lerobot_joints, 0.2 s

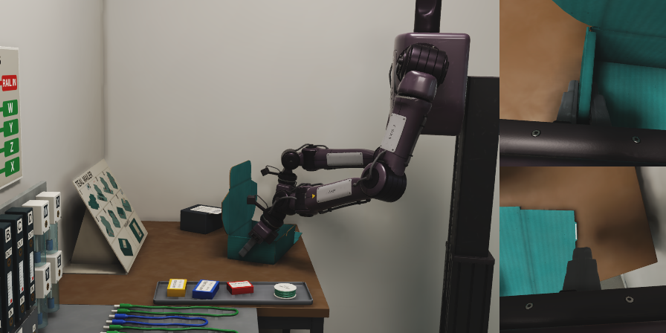R joints 5 6 18 80 -29 -78 15, 488 -346 59, 13 -1 -99, -7 -100 0, 0. L joints 13 10 -48 71 12 -44 33, 546 36 29, 61 -7 -79, -11 -99 0, 10. Torso joints 939. Base. Camera 204 1823 589, 18 -97 -16, -98 -19 3
{"right_j1.pos": 5.5, "right_j2.pos": 6.0, "right_j3.pos": 18.0, "right_j4.pos": 80.4, "right_j5.pos": -28.7, "right_j6.pos": -78.4, "right_j7.pos": 14.5, "right_grip.pos": 0, "left_j1.pos": 13.2, "left_j2.pos": 9.6, "left_j3.pos": -47.8, "left_j4.pos": 70.7, "left_j5.pos": 12.4, "left_j6.pos": -43.6, "left_j7.pos": 33.4, "left_grip.pos": 9, "t1.pos": 938.7, "forward.pos": 0.0, "left.pos": 0.0, "turn_left.pos": 0.0}

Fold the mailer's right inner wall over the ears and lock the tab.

{"right_j1.pos": 10.7, "right_j2.pos": 7.7, "right_j3.pos": 16.7, "right_j4.pos": 70.2, "right_j5.pos": -26.8, "right_j6.pos": -80.1, "right_j7.pos": 14.3, "right_grip.pos": 0, "left_j1.pos": 13.4, "left_j2.pos": 9.1, "left_j3.pos": -48.6, "left_j4.pos": 68.1, "left_j5.pos": 13.8, "left_j6.pos": -41.9, "left_j7.pos": 33.7, "left_grip.pos": 6, "t1.pos": 937.9, "forward.pos": -0.1, "left.pos": 0.1, "turn_left.pos": 0.0}
